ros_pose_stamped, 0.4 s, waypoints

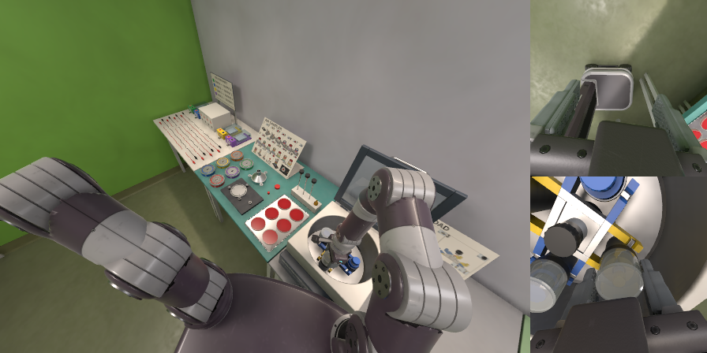R 336 -173 962, 0 0 -100, -98 -18 0, 54. L 102 485 1067, 0 1 -100, 98 -18 0, 94. Base. Camera 18 22 1731, 66 18 -73, 26 -97 0
right_pose: {position: {x: 0.3358, y: -0.1731, z: 0.9621}, orientation: {x: -0.767, y: 0.642, z: -0.002, w: 0.001}}
right_gripper: {position: 0.0542}
left_pose: {position: {x: 0.1018, y: 0.4848, z: 1.0668}, orientation: {x: -0.767, y: -0.641, z: -0.003, w: 0.004}}
left_gripper: {position: 0.0940}
base: {forward: 0.0000, left: 0.0000, turn_left: 0.000}

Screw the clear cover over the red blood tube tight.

right_pose: {position: {x: 0.3347, y: -0.1737, z: 0.9616}, orientation: {x: -0.764, y: 0.646, z: -0.003, w: 0.001}}
right_gripper: {position: 0.0501}
left_pose: {position: {x: 0.1018, y: 0.4850, z: 1.0667}, orientation: {x: -0.767, y: -0.641, z: -0.003, w: 0.004}}
